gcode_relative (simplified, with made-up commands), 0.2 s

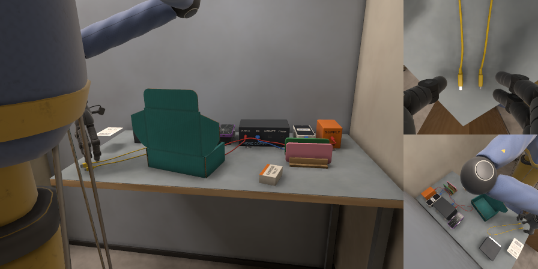R 513 -156 58, -1 0 -100, -95 -31 1, 74, tips 0 -49 177, 15 48 178, -15 47 178. Base. Camera -478 -249 400, 90 -31 -31, -34 -94 -5

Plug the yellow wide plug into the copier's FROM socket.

G91 G1 X16.5 Y4.0 Z-1.2 A0.3 B-1.0 C1.5 S73.8
